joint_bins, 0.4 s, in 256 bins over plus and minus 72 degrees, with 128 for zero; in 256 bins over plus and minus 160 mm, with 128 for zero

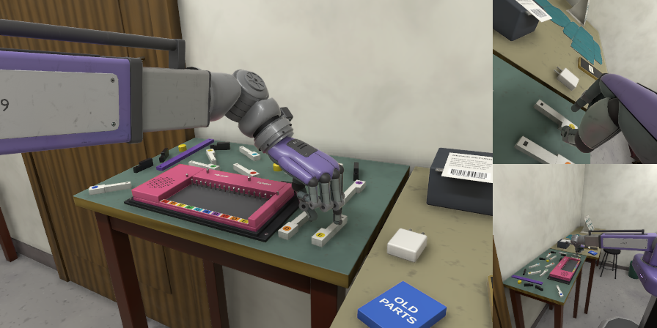R joints 18 79 91 -46 -79 95, 567 -310 901, -3 -13 -99, -23 -96 14, 11, tips 15 26 122, 15 69 123, 6 36 87, -9 31 78, -18 32 70. Torso joints 694. Base. Camera 31 -453 1214, 83 42 -37, 43 -90 -7

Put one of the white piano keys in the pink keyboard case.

128 127 130 128 127 129 31 128 128 128 128 128 128 128 128 128 128 128 128 128 128 128 128 128 128 128
